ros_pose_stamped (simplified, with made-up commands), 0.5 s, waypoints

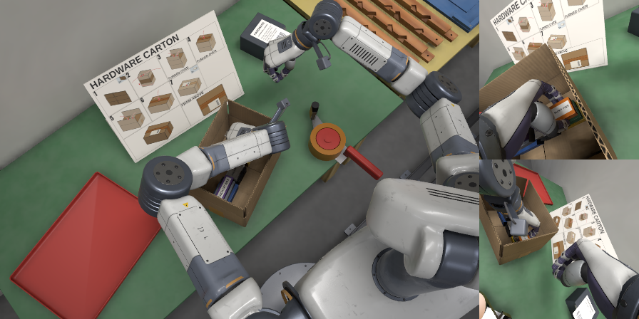R 606 -175 1038, -2 -3 -100, 42 91 -4, 0, tips 15 42 123, 22 51 126, 4 50 125, -13 51 122, -28 53 110. L 540 -31 896, 3 -14 -99, -84 -54 5, 35, tips 15 -20 124, 23 -70 126, 6 -70 125, -10 -42 56, -22 -42 51. Base. Camera 103 247 2030, 33 -19 -93, -52 -86 0
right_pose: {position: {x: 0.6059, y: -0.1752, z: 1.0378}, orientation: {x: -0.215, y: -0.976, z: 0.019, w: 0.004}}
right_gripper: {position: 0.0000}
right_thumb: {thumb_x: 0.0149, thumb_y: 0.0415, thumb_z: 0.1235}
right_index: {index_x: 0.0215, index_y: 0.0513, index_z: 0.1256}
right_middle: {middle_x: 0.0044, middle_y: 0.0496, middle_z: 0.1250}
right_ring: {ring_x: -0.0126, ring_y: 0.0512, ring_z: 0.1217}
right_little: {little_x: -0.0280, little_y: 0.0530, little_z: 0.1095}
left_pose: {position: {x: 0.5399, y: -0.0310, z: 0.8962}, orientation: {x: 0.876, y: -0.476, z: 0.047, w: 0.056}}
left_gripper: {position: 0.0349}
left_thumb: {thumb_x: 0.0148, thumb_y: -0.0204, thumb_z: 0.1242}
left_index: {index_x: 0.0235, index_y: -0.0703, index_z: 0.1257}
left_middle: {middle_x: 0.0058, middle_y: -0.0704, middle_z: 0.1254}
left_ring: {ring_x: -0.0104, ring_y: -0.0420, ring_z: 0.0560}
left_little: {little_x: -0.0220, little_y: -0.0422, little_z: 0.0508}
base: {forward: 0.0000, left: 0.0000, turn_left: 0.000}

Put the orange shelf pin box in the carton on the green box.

right_pose: {position: {x: 0.6059, y: -0.1747, z: 1.0384}, orientation: {x: -0.215, y: -0.976, z: 0.018, w: 0.004}}
right_thumb: {thumb_x: 0.0157, thumb_y: 0.0444, thumb_z: 0.1226}
right_index: {index_x: 0.0212, index_y: 0.0483, index_z: 0.1246}
right_middle: {middle_x: 0.0045, middle_y: 0.0491, middle_z: 0.1248}
right_ring: {ring_x: -0.0126, ring_y: 0.0519, ring_z: 0.1217}
right_little: {little_x: -0.0279, little_y: 0.0533, little_z: 0.1095}
left_pose: {position: {x: 0.5395, y: -0.0313, z: 0.8861}, orientation: {x: 0.876, y: -0.476, z: 0.049, w: 0.056}}
left_gripper: {position: 0.0200}
left_thumb: {thumb_x: 0.0158, thumb_y: -0.0294, thumb_z: 0.1233}
left_index: {index_x: 0.0235, index_y: -0.0653, index_z: 0.1247}
left_middle: {middle_x: 0.0058, middle_y: -0.0654, middle_z: 0.1244}
left_ring: {ring_x: -0.0106, ring_y: -0.0422, ring_z: 0.0559}
left_little: {little_x: -0.0216, little_y: -0.0422, little_z: 0.0506}
